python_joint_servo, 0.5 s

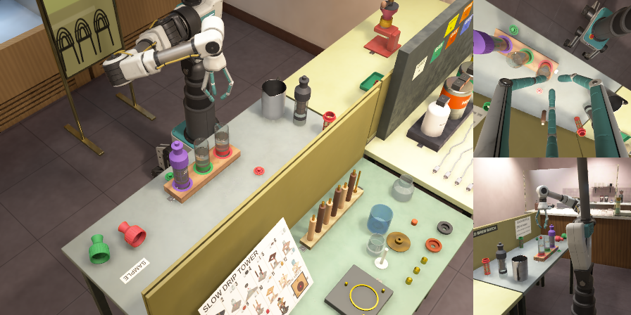R joints 128 67 -94 107 -70 109 134, 428 -292 301, 0 1 -100, 1 100 1, 29, tips 0 -21 199, 18 11 199, -18 10 200. Torso joints 266. Base. Camera 1488 -1328 1546, -46 50 -73, 74 67 -1
arm.servo_j([2.230, 1.164, -1.644, 1.875, -1.227, 1.907, 2.339])
arm.gripper.move(0.029)
arm.move_thumb(0.000, -0.021, 0.199)
arm.move_index(0.018, 0.011, 0.199)
arm.move_middle(-0.018, 0.010, 0.200)
torso.move(0.266)
base.move(0.000, 0.000, 0.000)

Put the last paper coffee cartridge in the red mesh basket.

arm.servo_j([2.100, 0.960, -1.690, 1.646, -1.316, 1.774, 2.274])
arm.move_index(0.017, 0.010, 0.199)
arm.move_middle(-0.017, 0.011, 0.200)
